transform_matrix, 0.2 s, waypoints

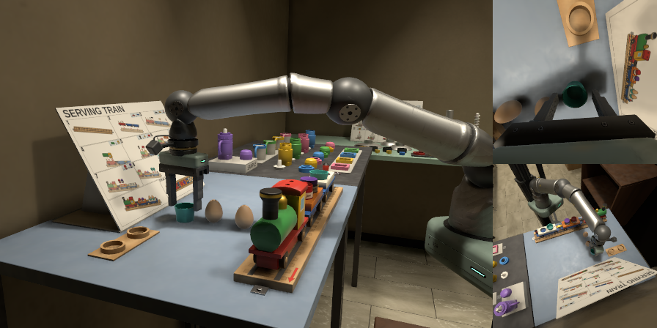R 741 -117 43, 0 0 -100, 77 -64 -1, 65. Camera 742 759 318, -16 -97 -20, -99 16 1
matrix: 0.638 0.770 -0.003 0.741 0.770 -0.638 0.005 -0.117 0.002 -0.005 -1.000 0.043; gripper: 0.065

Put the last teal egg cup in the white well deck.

matrix: 0.638 0.770 -0.002 0.741 0.770 -0.638 0.005 -0.117 0.002 -0.005 -1.000 0.035
